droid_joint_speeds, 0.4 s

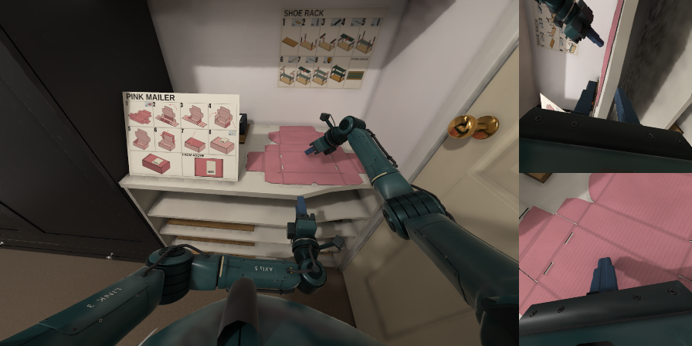R joints 59 22 -23 50 54 -69 -35, 714 -263 797, 54 37 -76, 58 -82 1, 0. L joints 46 -9 -99 78 -43 -86 9, 463 -165 762, 99 -15 0, 0 -1 -100, 35. Torso joints 260. Base. Head -5 40. Camera 114 -7 1197, 76 -6 -64, -8 -100 0

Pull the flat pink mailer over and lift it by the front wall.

[-0.08, -0.04, 0.01, -0.11, 0.01, 0.14, -0.11, 1.00, 0.00, 0.00, 0.00, -0.01, 0.00, 0.01, 0.00, 0.68, 0.000, 0.000, 0.000, 0.000, 0.00, 0.00]
